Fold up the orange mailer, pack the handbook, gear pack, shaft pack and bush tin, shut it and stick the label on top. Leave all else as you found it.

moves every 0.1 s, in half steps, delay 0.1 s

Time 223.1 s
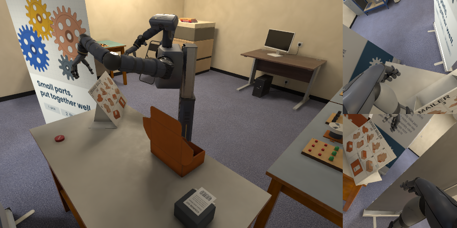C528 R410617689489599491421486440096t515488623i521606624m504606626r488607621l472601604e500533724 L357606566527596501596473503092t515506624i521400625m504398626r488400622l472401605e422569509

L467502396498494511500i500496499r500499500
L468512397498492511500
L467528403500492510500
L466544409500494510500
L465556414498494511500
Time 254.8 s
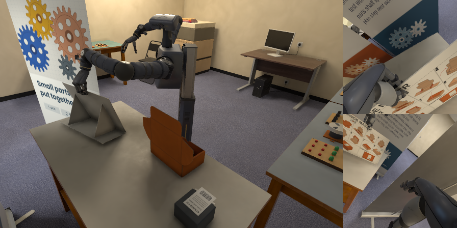C528 R411596690489599491421486441096t515488623i521606624m504606626r488607621l472601604e510535723 L369620527514597519558476578000t515461624i522449626m504449625r487450621l472450609e441574488

L481516474510500493500
L485516479508500494500
L488512484506500495500
L493508490
L498504497500500497500
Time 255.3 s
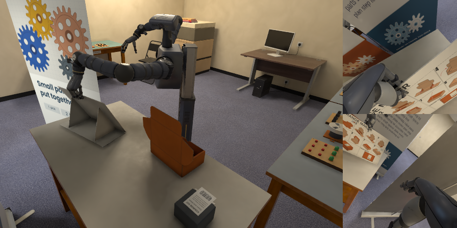C528 R411595690489599491421486441096t515488623i521606624m504606626r488607621l472601604e510536723 L365624521520594527556466575000t515461624i522449626m504449625r487450621l472450609e441576487

L500502500
hold
hold
L500498500500500500500
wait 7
L500500500t501476490i498515493m500504498
L501502502t500493498i499505499m500501500r500501500l500501500
L500502503t500501500i501499500m500499500r500499500l500499500
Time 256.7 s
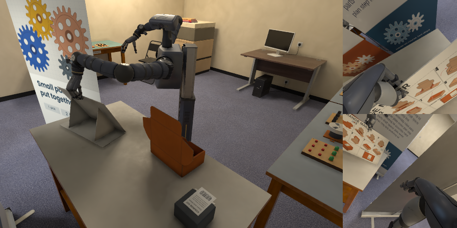C528 R411595690489599491421486441096t515488623i521606624m504606626r488607621l472601604e510536722 L365624520521594528556465575000t515461624i521449626m504449625r487450622l472450609e441576488

Lt501502500i501498500m500498500r500497500l500498500
Lt500503500i501497500m500496500r500496500l501498499
Lt500504500i500495500m500494500r500494500l500495500
Lt500512500i500485500m500489500r500490500l500487500
Lt500519500i500478499m500485500r500480500l501473500
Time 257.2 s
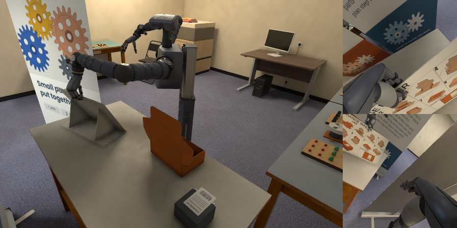C528 R411595690489599491421486441096t515488623i521606624m504606626r488607621l472601604e510536722 L365624521521594528556465575004t515465625i522446626m504446625r487446622l472447609e440576488

Lt500519500i499476497m500483500r500478500l502473499
Lt500511500i499485499m500486500l501485500
Li500495500m500490500l500495500
Li500501501
hold
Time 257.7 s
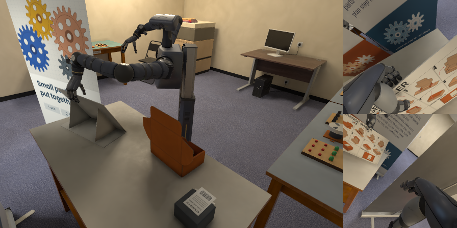C528 R411595690489599491421486441096t515488623i521606624m504606626r488607621l472601604e510536723 L365624521521594528556466575049t515485625i521419625m504423625r487421622l473418609e440576488

Lm500499500
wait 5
L499492496
L496484491500498500500
L491472487
L487462482500498500500
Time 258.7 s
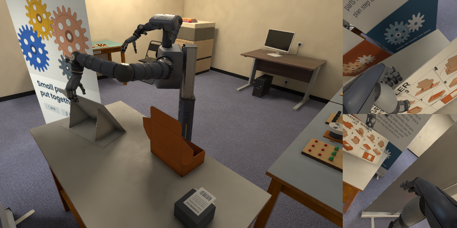C528 R411595690489599491421486441096t515488623i521606624m504606626r488607621l472601604e510536722 L364623520521594528556466576050t515485625i521421625m504421625r487420622l473418609e440576488

L485452479
L484450477498498501500
L484454477498496501500
L486458481
L489470485
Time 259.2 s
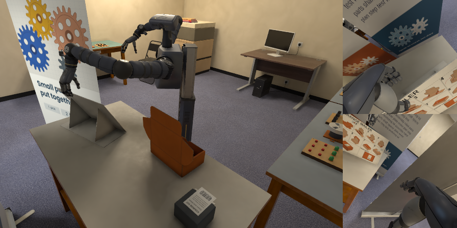C528 R411595690489599491421486441096t515488623i521606624m504606626r488607621l472601604e510536722 L360611514520594528554466577050t515485625i521421625m504421625r487420622l473418609e439572490

L495482489
L496490495
hold
hold
Lt500501500m500499500r500499500
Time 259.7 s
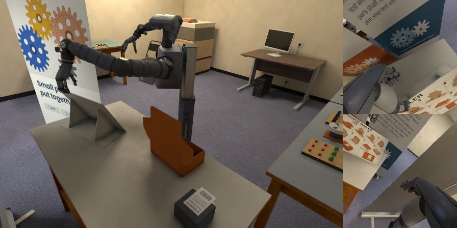C528 R411595690489599491421486441096t515488623i521606624m504606626r488607621l472601604e510536722 L359606512519594528554466577050t515485625i521421625m504421625r487420622l473418609e437570492

L503492500501500504500t500504500i500496500m500496500r500496500l500496500
L503482500501500512500
L504466499501500522500e529490482
L507456500499500530500
L507450500499500533500
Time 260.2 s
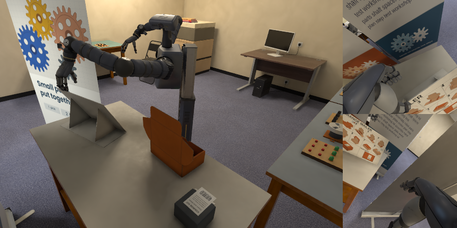C528 R411596690489599491421486441096t515488623i521606624m504606626r488607621l472601604e510536722 L359601512509596528557472577057t515489625i521417625m504417625r487417622l472414609e441570489

L506452501499500530500
L503464500500500524500
L500476500502500516500
L500488500500500507500
hold
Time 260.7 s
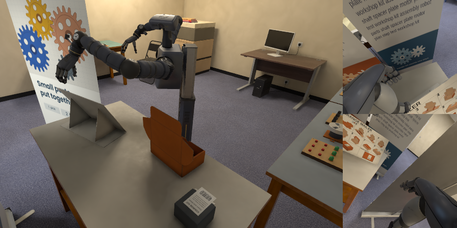C528 R411595690489599491421486441096t515488623i521606624m504606626r488607621l472601604e510536722 L359592512488595528562485577057t515489625i521417625m504417625r487417622l472414609e449570484

L500500500
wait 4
L500502500
hold
hold
hold
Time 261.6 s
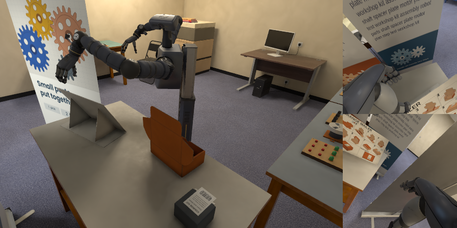C528 R411595690489599491421486441096t515488623i521606624m504606626r488607621l472601604e510536722 L359592512487595528562486577057t515489625i521417625m504417625r487417622l472414609e449570484

B500500497
B500500487
B500500473
B500500459
R501500504 L499498506 B500500447
B500500437
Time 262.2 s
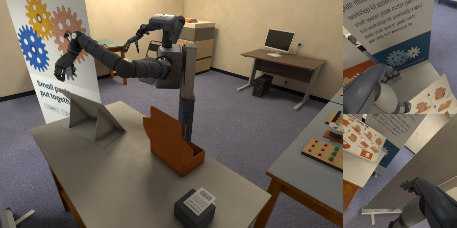C528 R416595696488599492417486446096t515488623i521606624m504606626r488607621l472601604e518536722 L352592522489595529567486572057t515489625i521417625m504417625r487417622l472414609e440570488

R502500503 L500500503 B500500430
L500500503 B500500427
B500500426
B500500427
B500500431
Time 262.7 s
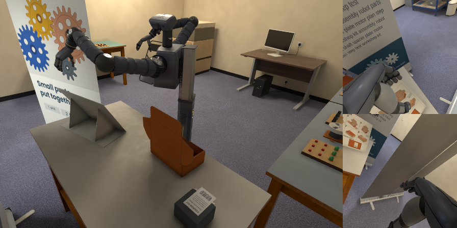C528 R442595716487599495406486469096t515488623i521606624m504606626r488607621l472601604e546536714 L334592565497595530584486553057t515489625i521417625m504417625r487417622l472414609e411570509

B500500439
L500500497 B500500449
B500500460
R498500497 L499500496 B500500473
L499500496 B500500488
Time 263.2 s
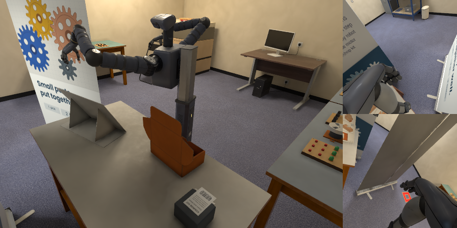C528 R466596727486599498402486490096t515488623i521606624m504606626r488607621l472601604e567536703 L328592602503595530593486534057t515489625i521417625m504417625r487417622l472414609e391570531

L501500494 B497500498
L499500496 B489500501
R500498497 B480500501
B471500501
B462500501
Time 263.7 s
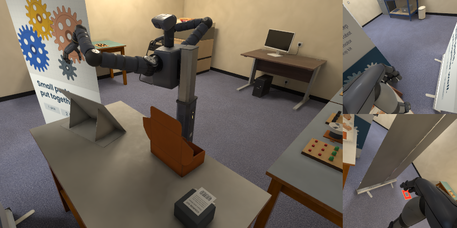C528 R470596726486599498401486492096t515488623i521606624m504606626r488607621l472601604e573536699 L331592603505595530594486532057t515489625i521417625m504417625r487417622l472414609e393570530

B454500500
B448500500
B443500500
B438500500
B433500500
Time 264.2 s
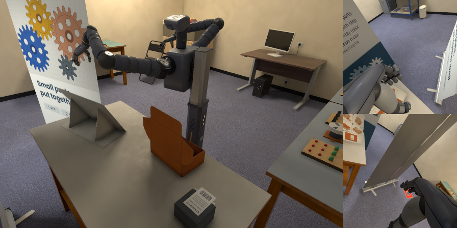C528 R490596714486599499401486492096t515488623i521606624m504606626r488607621l472601604e594536687 L351592591504595530594486532057t515489625i521417625m504417625r487417622l472414609e415570518

B430500500
B430500500
B430500500
B431500501
B433500501
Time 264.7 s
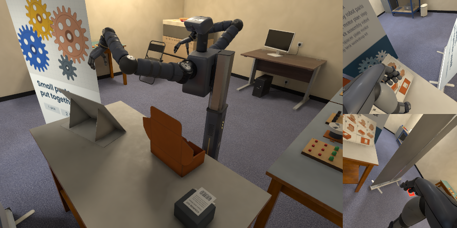C528 R525595694486599499401486492096t515488623i521606624m504606626r488607621l472601604e626536668 L386591571504595530594486532057t515489625i521417625m504417625r487417622l472414609e447570499

B436500500
B441500500
B447500500
B454500500
B462500500
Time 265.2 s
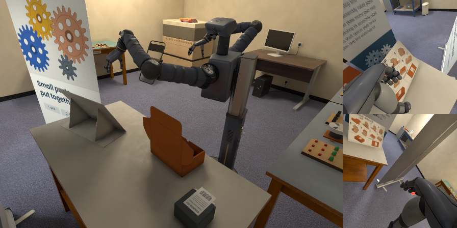C528 R554595677486599499401486492096t515488623i521606624m504606626r488607621l472601604e655536651 L415591554504595530594486532057t515489625i521417625m504417625r487417622l472414609e476570482

B470500500
B478500500
L497502502 B488500500
B496500501
B500500506
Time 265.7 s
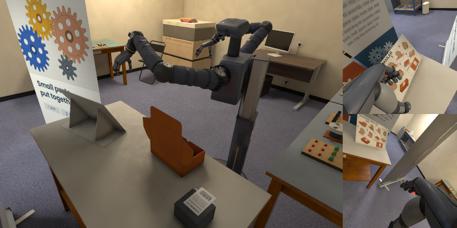C528 R567595669486599499401486492096t515488623i521606624m504606626r488607621l472601604e667536644 L428591546504595530594486532057t515489625i521417625m504417625r487417622l472414609e489570475

B500500514
B500500524
L504498495 B500500532
R500498497 B500500540
B500500547
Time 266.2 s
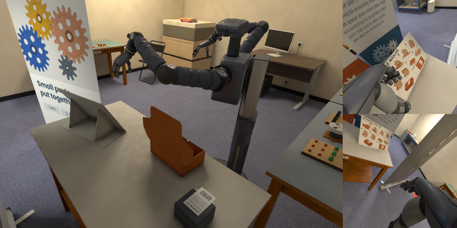C528 R559595667486599498402486486096t515488623i521606624m504606626r488607621l472601604e661536648 L428591535502595530591486538057t515489625i521417625m504417625r487417622l472414609e494570467

L499502498 B501500554
B501500560
L500500497 B500500566
R500498497 B499500571
B500500575
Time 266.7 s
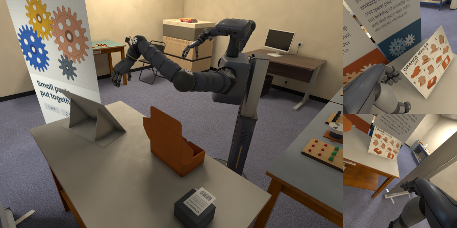C528 R536596656487599495407486466096t515488623i521606624m504606626r488607621l472601604e640536658 L435592499496595530582486556057t515489625i521417625m504417625r487417622l472414609e514570447

L502498499500498500500 B500500578
B500500581
L500500500 B500500583
R502500499 B500500584
B500500583
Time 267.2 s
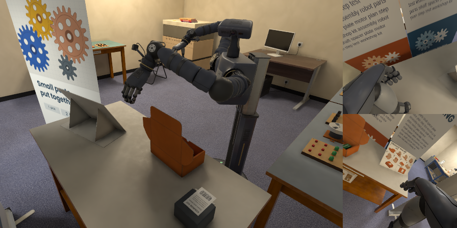C528 R509595632489599491421486440096t515488623i521606624m504606626r488607621l472601604e608535665 L458592453487595528561486578057t515489625i521417625m504417625r487417622l472414609e549570426

B500500582
B500500581
B500500578
B500500575
B500500570
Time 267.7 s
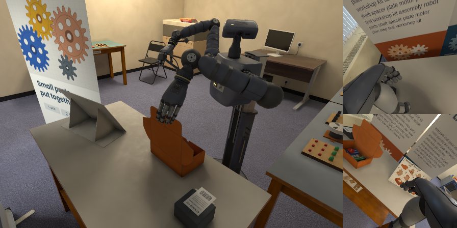C528 R489595600492599488443486419096t515488623i521606624m504606626r488607621l472601604e574535661 L495592414479595522535486593057t515489625i521417625m504417625r487417622l472414609e590570416

B500500565
B500500559
L498500501 B500500552
B500500545
R500500503 B500500538
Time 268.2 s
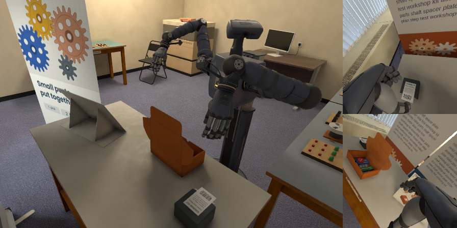C528 R482595572495599487463486408096t515488623i521606624m504606626r488607621l472601604e549535652 L531592393475595517512486598057t515489625i521417625m504417625r487417622l472414609e622570417

L498498501 B500500530
B500500521
L497498502 B500500513
R500500503 L497500502500502500500
hold
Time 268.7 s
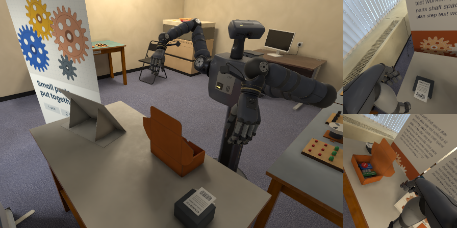C528 R480595560496599487473486405096t515488623i521606624m504606626r488607621l472601604e540535646 L547592387473595514502486599057t515489625i521417625m504417625r487417622l472414609e636570419

hold
hold
hold
hold
R499500498497500500500
R495500496494502499500
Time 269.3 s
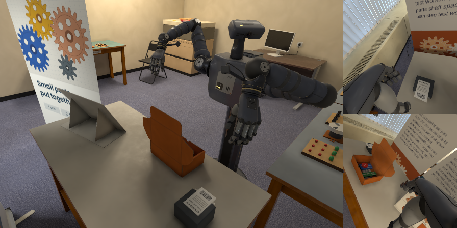C528 R480595560496599486473486405096t515488623i521606624m504606626r488607621l472601604e540536646 L547592387473595514503486599057t515489625i521417625m504417625r487417622l472414609e636570419

R491500494488504501500
R487498489483504500500
R484498484477506499500
R478498479473508500500
R477498475467510499500
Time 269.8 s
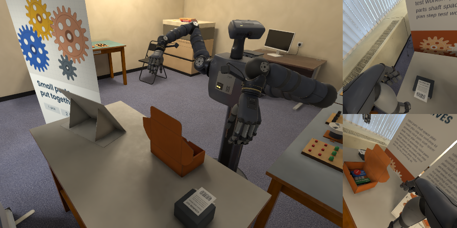C528 R477595557496596472469472409096t515488623i521606624m504606626r488607621l472601604e537541650 L547592387473595515503486599057t515489625i521417625m504417625r487417622l472414609e636570419

R473496470464512499500
R471496467460512496500
R469498461459514495500
R468500456458516493500 L500500500
R471502452459516490500
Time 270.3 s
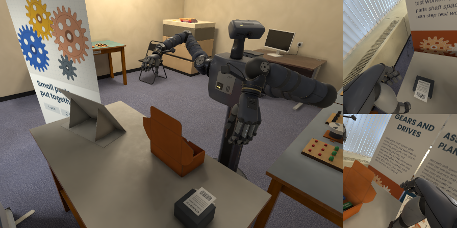C528 R470594548494582444459446426096t515488623i521606624m504606626r488607621l472601604e527557657 L547592387473595515503486599057t515489625i521417625m504417625r487417622l472414609e636570419

R473502445460516489500 L500500500
R477506438463516487500
R483510431468514486500
R489512424473512487500
R498514415479512488500
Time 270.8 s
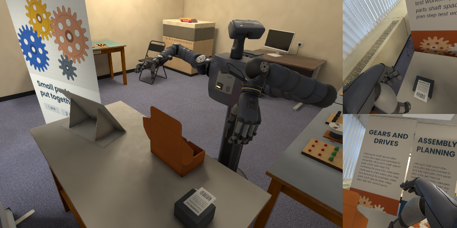C528 R463594529491557418443430457096t515488623i521606624m504606626r488607621l472601604e509580655 L547592387473595514503486599057t515489625i521417625m504417625r487417622l472414609e636570419

R507518411485512489500
R515518408490510493500e421564421
R524516406496508498500e425542413
R532512408501508502500e430524403
R540516412506508505500e438520400
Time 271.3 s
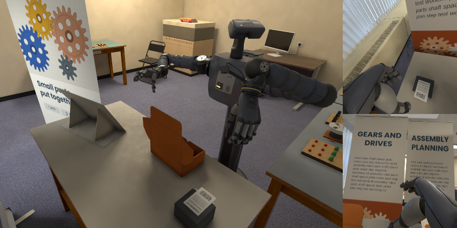C528 R466598504488549414435430470096t515488623i521606624m504606626r488607621l472601604e488596636 L547592387473595514503486599057t515489625i521417625m504417625r487417622l472414609e636570419

R544514417510508510500e446512394
R548510423512506516500e456510394
R550508432514506519500e464502398
R550506439515506521500e472494397
R550504447515508521500e480490396
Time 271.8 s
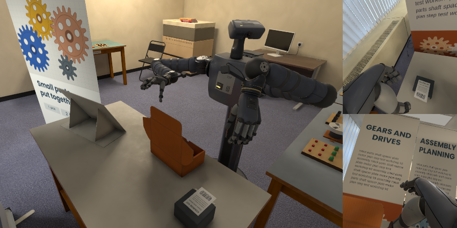C528 R478602484476555420442426466096t515488623i521606624m504606626r488607621l472601604e474600608 L547592387473595514503486599057t515489625i521417625m504417625r487417622l472414609e636570419

R551502454515506521500e489488402
R550500459514506522500e491486413
R545498467512506521500e498484418
R543500474512504521500e501488430
R538498480511504519500e504490440
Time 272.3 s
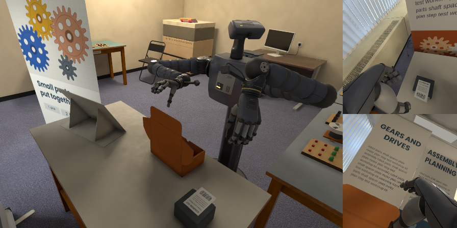C528 R490602473460559430455421459096t515488623i521606624m504606626r488607621l472601604e470596583 L547592387473595514503486599057t515489625i521417625m504417625r487417622l472414609e636570419

R532498487509504516500e505488449
R527498490507504513500e506486457
R521500492504502509500e507490465
R515498494503502508500
R508498497
